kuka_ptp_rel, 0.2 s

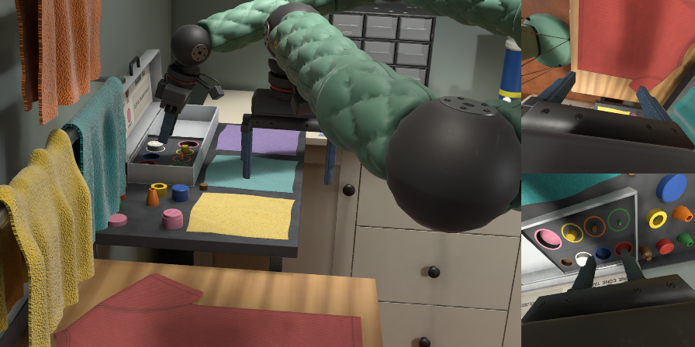R joints 99 51 -113 87 87 -62 37, 921 -410 100, 26 0 -97, 0 100 0, 46. L joints 99 50 -93 125 97 -90 -15, 620 160 252, 0 0 -100, 100 0 0, 110. Torso joints 680. Base. Camera 562 1331 708, 8 -93 -37, -99 -10 4

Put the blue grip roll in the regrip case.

R: PTP_REL {A1 0.62, A2 -0.69, A3 -0.76, A4 3.62, A5 -1.57, A6 -0.01, A7 4.66}
L: PTP_REL {A1 0.10, A2 -0.02, A3 0.07, A4 -0.04, A5 0.15, A6 -0.09, A7 -0.02}
SET_torso({t1 -1.7})
